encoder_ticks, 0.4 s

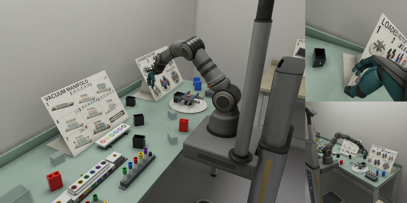R joints 0 37 -30 88 28 26 0, 579 -210 932, 4 10 -99, 78 -62 -3, 37, tips 13 14 104, 20 64 105, 6 63 105. Torso joints 531. Base. Camera -200 1023 1523, 48 -76 -43, -85 -52 -1
2048,2469,1701,3046,2362,2341,2046,37,13,14,104,20,64,105,6,63,105,531,0,0,2048

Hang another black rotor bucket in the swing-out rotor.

2040,2586,1794,2841,2104,2492,2462,37,13,14,104,20,64,105,6,63,105,531,0,0,2048
